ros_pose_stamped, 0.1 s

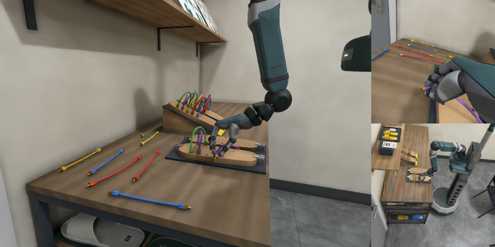R 446 219 59, 14 46 -88, 99 -5 13, 3, tips 16 37 124, 24 54 125, 6 56 125. Base. Camera 219 822 307, 48 -84 -25, -87 -50 1
pose: {position: {x: 0.4458, y: 0.2194, z: 0.0588}, orientation: {x: -0.691, y: -0.678, z: -0.219, w: 0.119}}
gripper: {position: 0.0030}
thumb: {thumb_x: 0.0156, thumb_y: 0.0370, thumb_z: 0.1240}
index: {index_x: 0.0244, index_y: 0.0543, index_z: 0.1254}
middle: {middle_x: 0.0062, middle_y: 0.0557, middle_z: 0.1254}
base: {forward: 0.0000, left: 0.0000, turn_left: 0.000}

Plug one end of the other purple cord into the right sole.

pose: {position: {x: 0.4571, y: 0.2035, z: 0.1007}, orientation: {x: -0.691, y: -0.702, z: -0.143, w: 0.101}}
gripper: {position: 0.0000}
thumb: {thumb_x: 0.0166, thumb_y: 0.0480, thumb_z: 0.1200}
index: {index_x: 0.0229, index_y: 0.0488, index_z: 0.1234}
middle: {middle_x: 0.0061, middle_y: 0.0498, middle_z: 0.1232}
base: {forward: -0.0001, left: 0.0000, turn_left: 0.000}
